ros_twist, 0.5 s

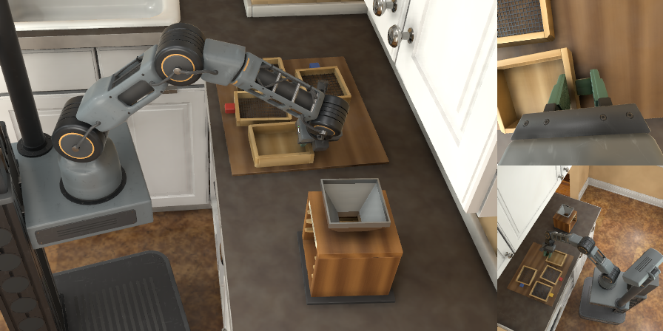R 582 -98 33, 11 55 -83, 98 -18 1, 34. Base. Camera 42 -1103 1043, 25 67 -70, 95 -32 3

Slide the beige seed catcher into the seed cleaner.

twist: {linear: {x: -0.004, y: -0.034, z: 0.057}, angular: {x: 0.00, y: -0.01, z: -0.40}}
gripper: {position: 0.001}
cmd_vel: {linear: {x: 0.000, y: 0.000}, angular: {z: 0.000}}
